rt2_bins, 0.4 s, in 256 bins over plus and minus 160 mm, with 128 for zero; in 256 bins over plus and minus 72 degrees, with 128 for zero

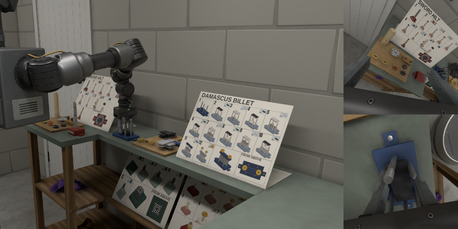R 574 -158 858, 0 0 -100, -98 21 0, 47. L 351 427 1175, 73 -23 -64, 2 -93 36, 110. Base. Camera -618 -1226 1306, 81 54 -23, 56 -83 1

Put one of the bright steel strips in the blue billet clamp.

0 127 128 140 128 128 128 145 128 128 128 128 128 128 0 128 128 128
